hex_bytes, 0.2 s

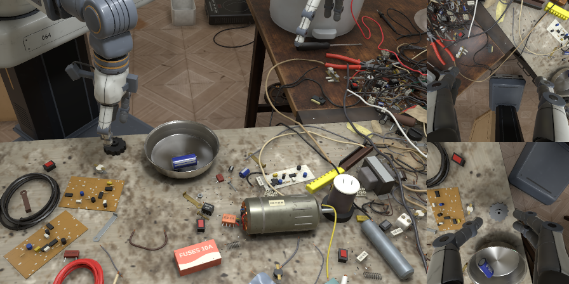R -180 555 625, -12 99 2, 11 -1 99, 52, tips 0 -35 145, 12 34 146, -12 34 146. L 232 411 801, 0 100 0, -61 0 -79, 126, tips 0 75 145, 12 -74 147, -12 -74 147. Camera 617, 2 69 73, 100 -4 0

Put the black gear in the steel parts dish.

80780388C8058207E795A8008008008008008008008008008007FF800800800800000800800800800800800800800800
